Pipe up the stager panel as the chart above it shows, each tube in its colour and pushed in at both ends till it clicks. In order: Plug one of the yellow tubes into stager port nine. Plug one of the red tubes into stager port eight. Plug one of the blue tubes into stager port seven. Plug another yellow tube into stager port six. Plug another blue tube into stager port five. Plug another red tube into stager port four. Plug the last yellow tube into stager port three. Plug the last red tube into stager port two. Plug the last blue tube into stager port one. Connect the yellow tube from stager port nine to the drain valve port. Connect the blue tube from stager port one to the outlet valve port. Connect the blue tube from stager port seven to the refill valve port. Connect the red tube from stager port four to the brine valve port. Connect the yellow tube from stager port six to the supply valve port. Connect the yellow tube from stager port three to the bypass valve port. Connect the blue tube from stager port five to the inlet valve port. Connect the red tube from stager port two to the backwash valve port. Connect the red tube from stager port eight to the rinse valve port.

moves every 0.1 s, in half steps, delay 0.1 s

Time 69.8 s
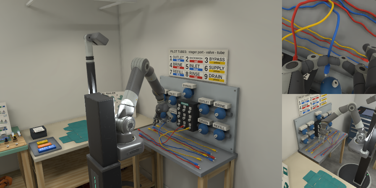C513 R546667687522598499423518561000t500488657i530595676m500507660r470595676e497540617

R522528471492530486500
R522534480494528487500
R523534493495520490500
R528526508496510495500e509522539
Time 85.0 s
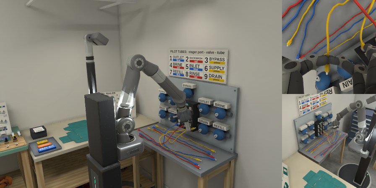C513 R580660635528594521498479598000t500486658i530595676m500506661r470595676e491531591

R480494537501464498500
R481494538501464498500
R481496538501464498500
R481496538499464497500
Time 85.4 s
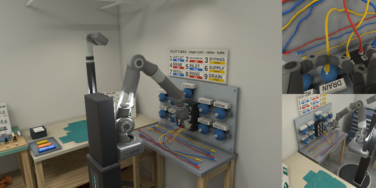C513 R576658644523593528470479593000t500486658i530594676m500506662r470595676e492531590

R486496538499464497500
R494500541501468498500
R504506540503474499500
R517510534503486499500
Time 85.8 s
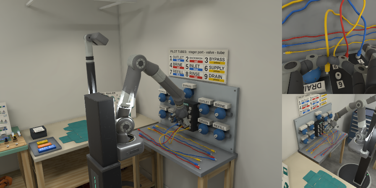C513 R573658653516593533446480582000t500486658i530594676m500506662r470595676e496533592

R525512527501494498500
R518508516t500513492m500479485r500499500
R507502504t500509495i500498501m500484490r500498501
Rt500508496m500487492
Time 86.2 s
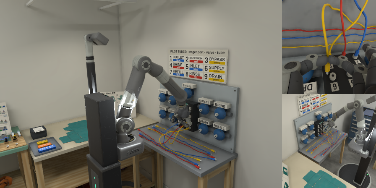C513 R577660658515593535442480579000t500486658i530594676m500506662r470594677e500534594

Rt500507496i500499500
Rr500501500
Ri500501499
R500498500499498502500r500501499
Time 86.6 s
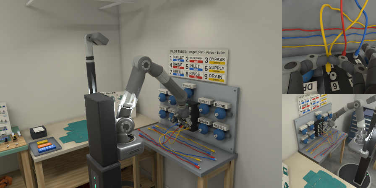C513 R577660658515593535442480579000t500485659i530593677m500506662r470593677e500534594

R503496507496494507500
R506494513493490512500i500501500
R507492516490488513500
R505492515491488511500t500509495m500485490r500501500
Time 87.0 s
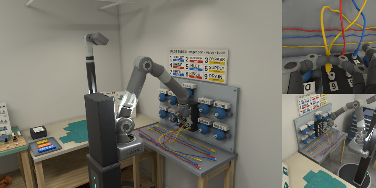C513 R578659659508595532439479577000t500485659i530594676m500506662r470594676e504536596

R504494509492492509500t500510494m500483488
R503498507494496506500t500509495m500484490
R505502508498498503500t500508495i500499501m500486491r500498501
R506504509t500507496m500487492r500499500
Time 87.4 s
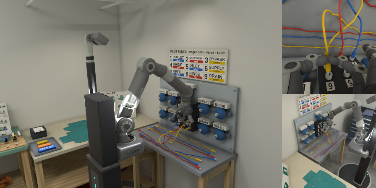C513 R578658662501596527436480574000t500485659i530594676m500506662r470595676e508538599

R506508509
R506506509
R505498508i500500499
R502492508
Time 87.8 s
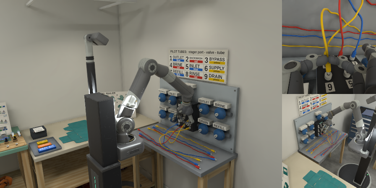C513 R580659664500596527436479574000t500485659i530594677m500506662r470594676e510539600

R501486510t500508495i500501499m500486491r500501500
R503484511t500510494m500484489
R505488510t500511494m500482488
R510496511t500512493m500480486
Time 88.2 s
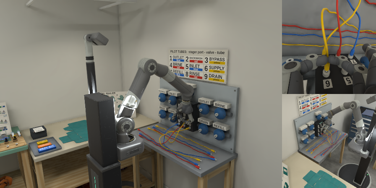C513 R579657665500596527436479574000t500485659i530594676m500506662r470595676e509539600

R514500511t500513492m500479485
R519500512t500514491m500477483
R519500512
R519500514
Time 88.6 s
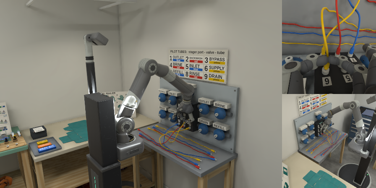C513 R581657666499596527437479574000t500486658i530594676m500506662r470595676e511540601

hold
R513500510
hold
hold
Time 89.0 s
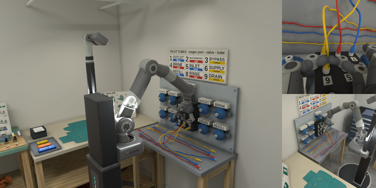C513 R581657667500596527437479575000t500486658i530594676m500506662r470595676e511540601

hold
R501498503t500512492i500503499m500480485r500503499
R491498495t500505496i500513494m500492492r500514492
R493498496t500497499i500524485m500506497r500517491
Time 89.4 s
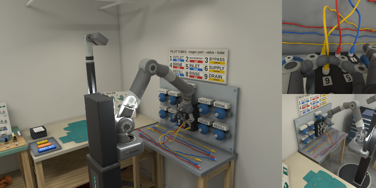C513 R580657666500596527436479574000t500486658i530598675m500507662r470598675e510539600

Rt500494499i500522486m500512498r500526483
Rt500493500i500516489m500512499r500517488
Rt500495501i500509493m500509501r500510492
Ri500506495m500503501r500505496
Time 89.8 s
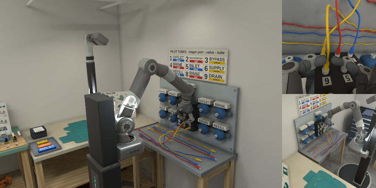C513 R580657666500596527436479574015t500480657i530621660m500518660r470620661e509539600

Ri500503497
R499496497t500497500m500502500
R495476490
R490456478
